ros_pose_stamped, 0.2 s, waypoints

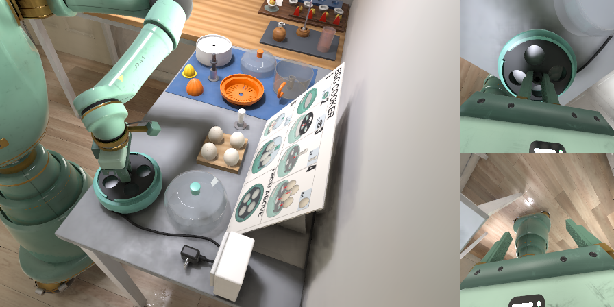R 385 -144 956, 0 0 -100, 0 -100 0, 110. L 414 208 928, 0 0 -100, 81 -58 0, 19. Base. Camera 850 106 1517, -43 45 -78, 66 74 7
right_pose: {position: {x: 0.3851, y: -0.1435, z: 0.9560}, orientation: {x: 1.000, y: 0.000, z: -0.001, w: 0.000}}
right_gripper: {position: 0.1100}
left_pose: {position: {x: 0.4144, y: 0.2083, z: 0.9283}, orientation: {x: -0.889, y: -0.458, z: 0.001, w: 0.001}}
left_gripper: {position: 0.0187}
base: {forward: 0.0000, left: 0.0000, turn_left: 0.000}

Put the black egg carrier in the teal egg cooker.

right_pose: {position: {x: 0.3848, y: -0.1435, z: 0.9553}, orientation: {x: 1.000, y: 0.000, z: 0.000, w: 0.000}}
left_pose: {position: {x: 0.4142, y: 0.2084, z: 0.9277}, orientation: {x: -0.890, y: -0.457, z: -0.001, w: 0.001}}
left_gripper: {position: 0.0417}
base: {forward: 0.0002, left: 0.0001, turn_left: -0.001}
